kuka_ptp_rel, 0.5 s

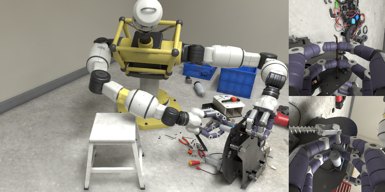R joints 112 -13 -105 69 -7 29 75, 600 533 347, -36 88 -29, -33 17 93, 12, tips 30 -15 234, 29 23 235, -29 28 234, -29 -31 234. L joints 139 101 -106 114 -84 58 -25, 742 702 385, 59 -25 -77, 59 -51 62, 0, tips 29 11 210, 29 -11 210, -29 -10 210, -29 12 211. Torso joints 12. Camera 1892 290 1221, -86 -15 -49, -18 98 2

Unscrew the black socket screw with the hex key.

R: PTP_REL {A1 -0.10, A2 -0.05, A3 -0.14, A4 -0.12, A5 0.33, A6 0.06, A7 -0.30}
R: GRIP(0.3)
L: PTP_REL {A1 3.29, A2 -19.31, A3 -2.84, A4 -7.57, A5 -5.86, A6 28.77, A7 13.77}
L: SET_thumb({thumb_x 0.0, thumb_y -2.0, thumb_z -0.9})
L: SET_index({index_x 0.0, index_y 2.2, index_z -1.9})
L: SET_middle({middle_x 0.0, middle_y 2.9, middle_z -1.1})
L: SET_ring({ring_x 0.0, ring_y -3.1, ring_z -1.8})
SET_torso({t1 1.0})
